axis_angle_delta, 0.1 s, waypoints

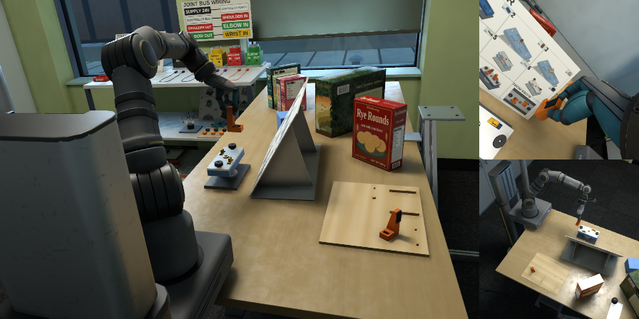R 508 -4 259, 0 -1 -100, -2 -100 1, 5, tips 14 27 104, 14 52 105, 5 38 53. Base. Camera -480 -366 586, 86 30 -41, 29 -95 -9

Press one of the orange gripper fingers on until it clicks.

position: 3.2 5.8 -9.0; rotation: 0.62 -0.40 -0.67 0.6; gripper: 0.0; thumb: 0.1 1.5 -0.5; index: 0.2 -1.7 -0.6; middle: 0.0 0.0 0.0
base: 0.0 0.0 0.0
